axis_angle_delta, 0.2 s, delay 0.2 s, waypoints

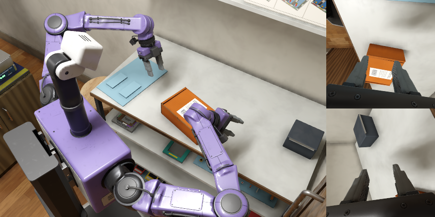R 543 -244 159, 73 -30 -61, -64 -2 -77, 50. L 489 175 181, 1 -37 -93, 100 3 0, 50. Base. Camera -122 -623 1131, 40 49 -77, 77 -63 0

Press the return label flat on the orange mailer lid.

done
